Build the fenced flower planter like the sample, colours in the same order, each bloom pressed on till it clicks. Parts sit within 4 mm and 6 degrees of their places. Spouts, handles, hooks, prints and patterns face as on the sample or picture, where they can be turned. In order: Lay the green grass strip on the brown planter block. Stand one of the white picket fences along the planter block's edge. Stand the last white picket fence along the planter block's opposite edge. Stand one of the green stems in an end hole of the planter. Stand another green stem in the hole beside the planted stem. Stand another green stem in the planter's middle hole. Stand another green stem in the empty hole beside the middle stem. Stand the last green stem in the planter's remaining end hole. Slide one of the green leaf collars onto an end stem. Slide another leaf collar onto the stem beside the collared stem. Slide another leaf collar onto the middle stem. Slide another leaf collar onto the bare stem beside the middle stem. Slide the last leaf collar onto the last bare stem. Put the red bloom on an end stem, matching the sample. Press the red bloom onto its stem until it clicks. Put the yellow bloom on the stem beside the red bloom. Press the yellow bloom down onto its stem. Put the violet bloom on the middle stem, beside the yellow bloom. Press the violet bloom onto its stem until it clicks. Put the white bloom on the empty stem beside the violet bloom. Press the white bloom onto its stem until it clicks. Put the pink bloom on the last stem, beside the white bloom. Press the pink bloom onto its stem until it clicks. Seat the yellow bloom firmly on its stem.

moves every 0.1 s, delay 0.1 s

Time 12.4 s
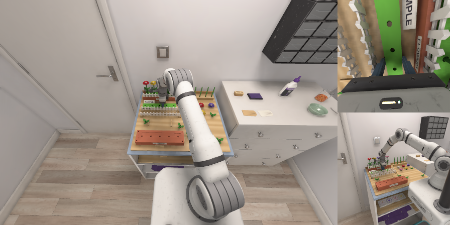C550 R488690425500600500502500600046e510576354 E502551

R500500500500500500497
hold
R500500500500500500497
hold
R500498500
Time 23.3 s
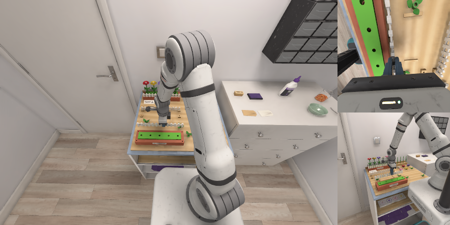C550 R491672365500600501502499600007e511533321 E502551

R499500469
R499500460
R499500458
R499501461
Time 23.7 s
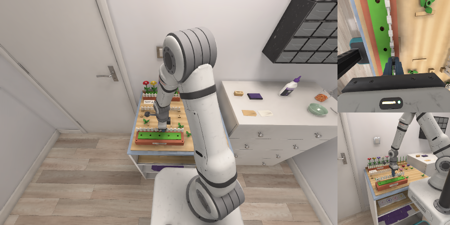C550 R491672351500600501502499600007e510529315 E502551

R499505473
R500509485499499500500
R500511495
R500511498
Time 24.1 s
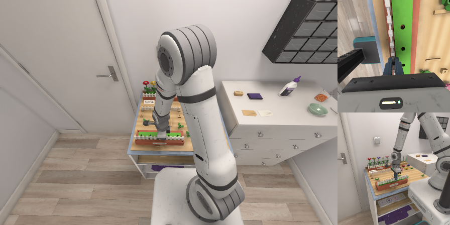C550 R491675341500600500501500600007e508530314 E502551

R500507499
hold
R500500500
hold
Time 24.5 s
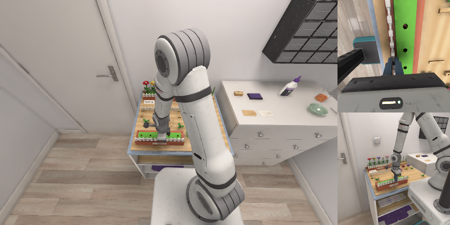C550 R491677341500600500501500600007e507531315 E502551

hold
R500502500
R500504500500500500515
hold
hold
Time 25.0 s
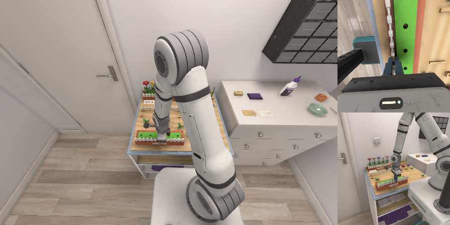C550 R491678341500600500501500600011e506532316 E502551

hold
hold
hold
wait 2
R500492500
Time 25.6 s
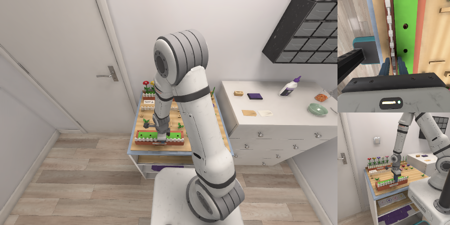C550 R491678341500600500501500600022e506532316 E502551

R500481500
R500467502
R500459508
R500465526
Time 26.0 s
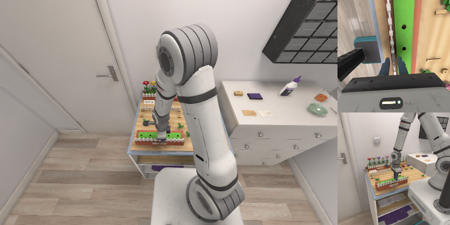C550 R491668342500600500501500600022e512524307 E502551

R500478543
R499492554
R499501556
R499507556
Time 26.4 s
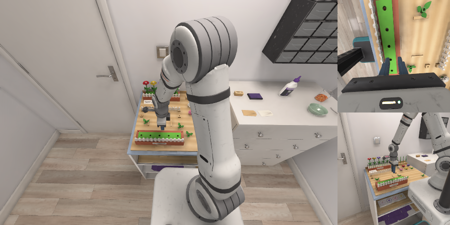C550 R490661362500600500501500600022e514527314 E502551

R499509556
R499512555
R500513554
R499515554
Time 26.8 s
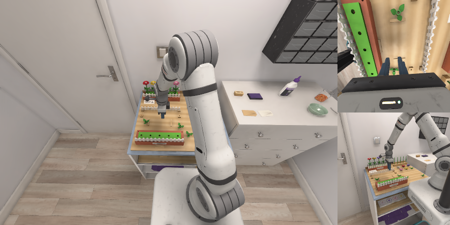C550 R490665383500600499501501600022e513538328 E502551

R499516554
R499517550
R500517545
R499514533
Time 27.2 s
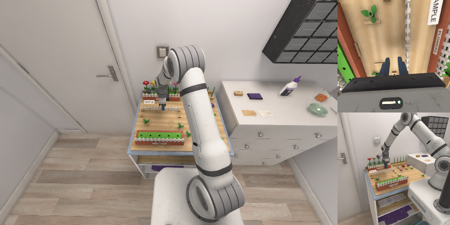C550 R489672407500600499501501600022e512553342 E502551

R499510520
R500505509
hold
hold
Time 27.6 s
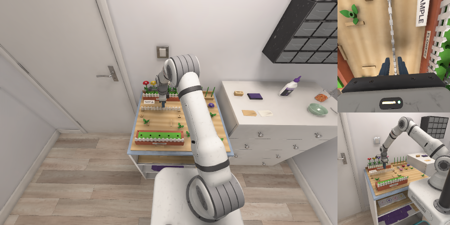C550 R489675413500600500501500600022e512558345 E502551

hold
hold
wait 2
R500508500
R500517500
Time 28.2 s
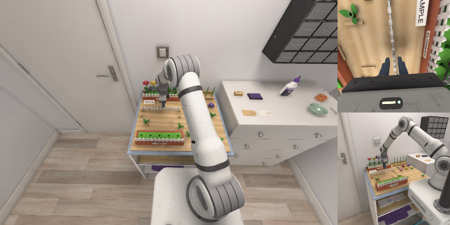C550 R489675413500600500501500600022e512558345 E502551

R500522500
R500519500
R500513499
R500508499500500500494
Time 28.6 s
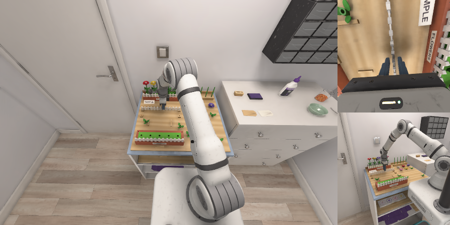C550 R489683413500600500501500600022e511563348 E502551

R500504500
hold
hold
R500500500500500500494
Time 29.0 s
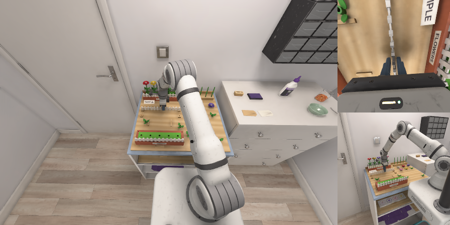C550 R489685413500600500501500600016e511564348 E502551

hold
R500500500500500500497
hold
R500500500500500500497
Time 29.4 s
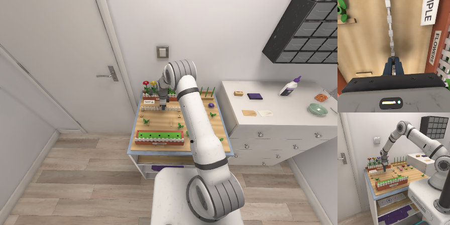C550 R489685413500600500501500600007e511564348 E502551

hold
hold
R500492500
R500482499
R500468496
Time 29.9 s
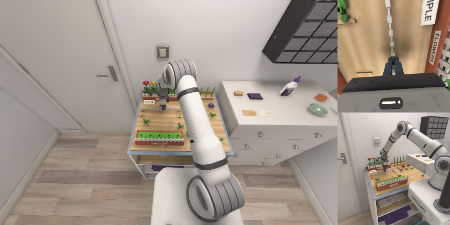C550 R489683413500600500501500600007e511562347 E502551

R501460490
R501463475
R502472460
R502484450
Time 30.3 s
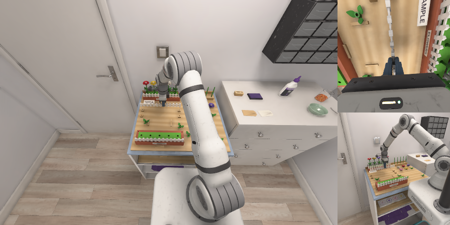C550 R490669405500600500501500600007e513548338 E502551

R502493446500500500500
R502501445
R502505446
R501508449
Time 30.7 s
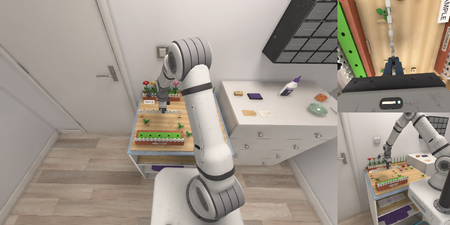C550 R491667380500600501501499600007e513536326 E502551

R501510455
R501510467
R501509480
R501505491
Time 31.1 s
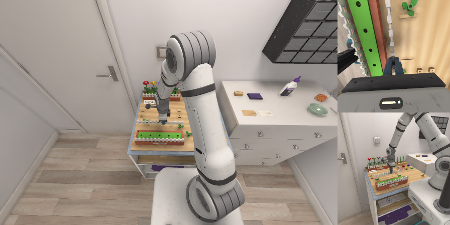C550 R491671366500600500501500600007e512534322 E502551

hold
hold
hold
hold
hold
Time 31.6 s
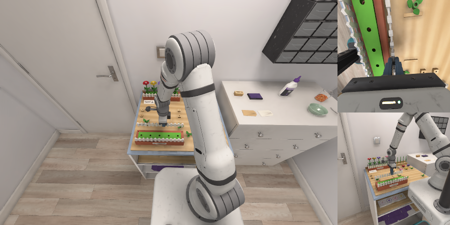C550 R491672365500600500501500600007e511534322 E502551

hold
R500500494
R499500488
R499501484
R499502483
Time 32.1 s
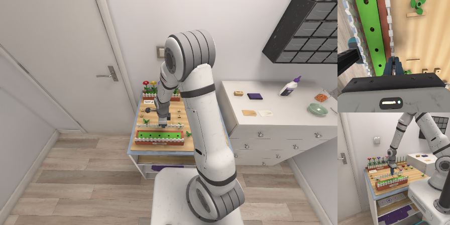C550 R491672360500600500501500600007e511533321 E502551

R500506489
R500509495
R500510499
R500509500
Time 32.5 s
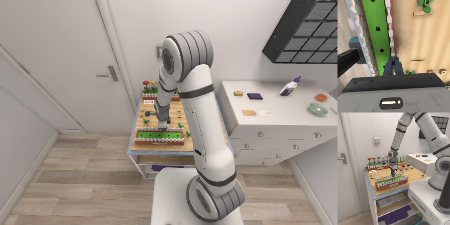C550 R491675358500600500501500600007e510534321 E502551

hold
R500501500
hold
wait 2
R500502500
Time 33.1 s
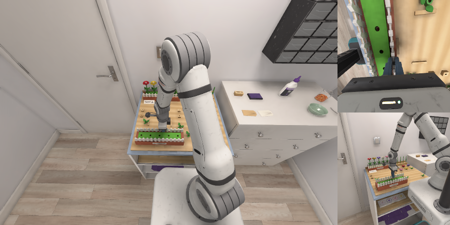C550 R491677358500600500501500600007e509534322 E502551

R500504500500500500515
hold
R500501500
hold
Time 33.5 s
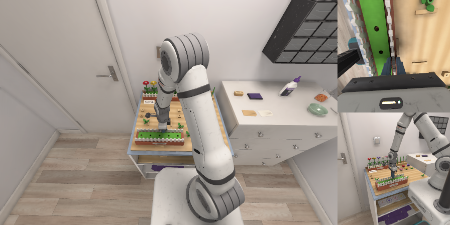C550 R491678358500600500501500600022e509535323 E502551

hold
hold
R500492500
R500482500
R500469500
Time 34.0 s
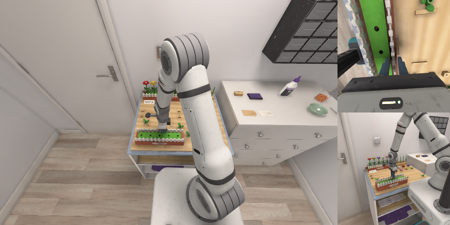C550 R491674358500600500501500600022e510533321 E502551

R501462502500502500500
R507465513500508500500
R514473525500515500500
R519483533500518500500
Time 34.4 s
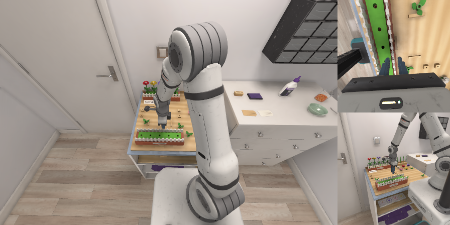C550 R493661362500600500509500600022e516527314 E502551

R521488536500519500500
R521492537500519500500
R521493538500519500500
R521495538500519500500
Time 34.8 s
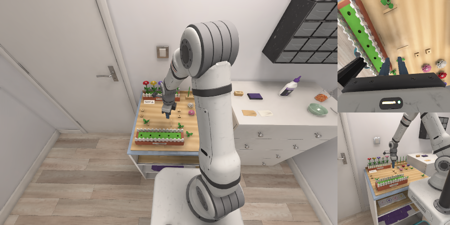C550 R501657377500600500536500593022e521529320 E502551

R521495538500519499500
R521496537500518499500
R522496538500518500500
R522496538501519500500
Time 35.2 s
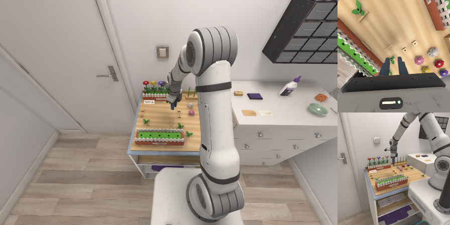C550 R510654393500600499560500580022e526534328 E502551

R521497538501519500500
R521498537500519500500
R521498538500519500500
R522498538501518499500
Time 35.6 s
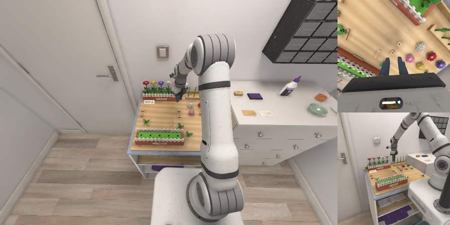C550 R519653409499600500580501560022e530541336 E502551

R521498538501518499500
R521498537500519500500
R521499538500519500500
R522500538501519500500
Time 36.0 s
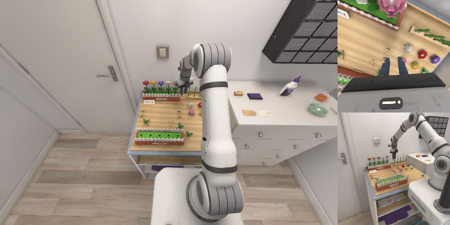C550 R529652427500600499594500533022e534552345 E502551

R521500537501518500500
R521501536500518500500
R519502535500517500500
R515503528501514500500
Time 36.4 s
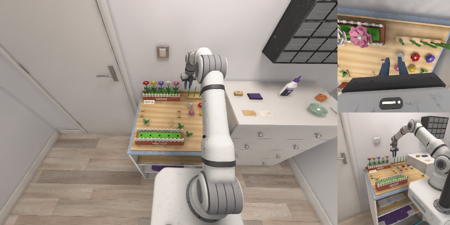C550 R537653441500600499599500510022e538567355 E502551

R510503518501509500500
R505501508
R502500503500501499500
hold
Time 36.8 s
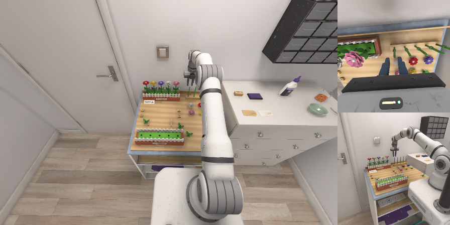C550 R541654448500600500600500499022e540573357 E502551

hold
hold
hold
hold
R500508500
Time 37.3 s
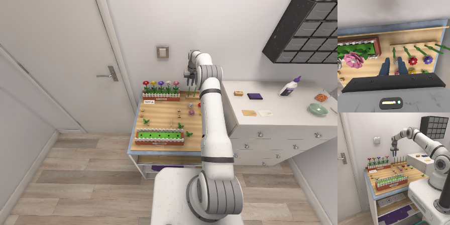C550 R541654448500600500600500499022e540573358 E502551

R501517499
R501527499
R501531500
R501529500
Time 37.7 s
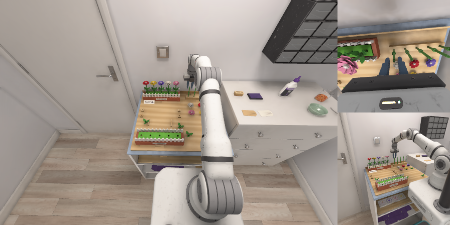C550 R541664448500600500600500499022e540578359 E502551

R501521500
R500513499
R500507500501501500478
R500503500
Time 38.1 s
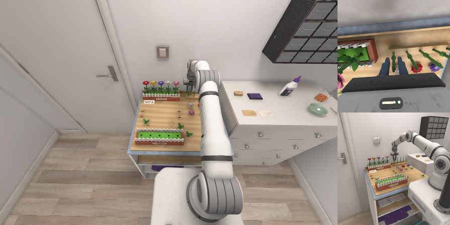C550 R541670448500600500600500499021e540581360 E502551

R500502499
hold
hold
hold
hold
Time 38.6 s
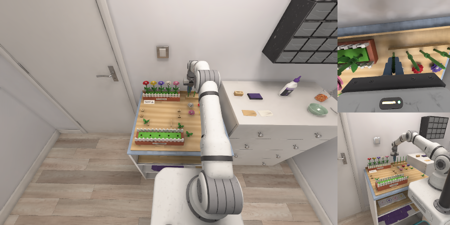C550 R541671448500600501600500498007e540580360 E502551

hold
R500492500
R500481500
R500465500
R497456496
R485459484
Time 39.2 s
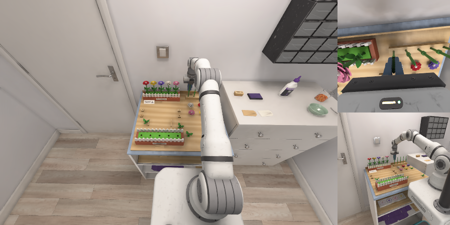C550 R541658447500600501600500498007e540574358 E502551

R473469470
R464479462
R462485459
R462489459
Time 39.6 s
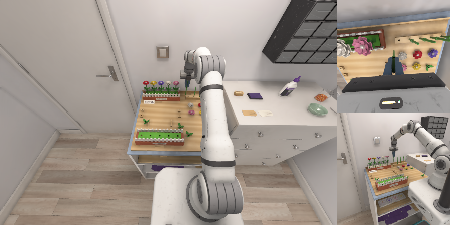C550 R528648433500600501600500498007e533554347 E502551

R462490458
R461491458
R461492458
R462493458
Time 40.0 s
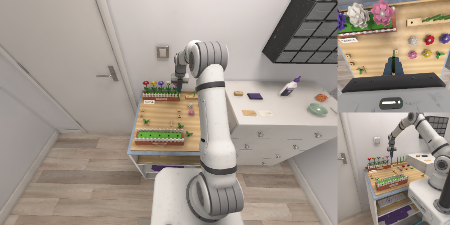C550 R513645417500600501600500498007e526541335 E502551

R462494458
R461495458
R461496458
R461497458
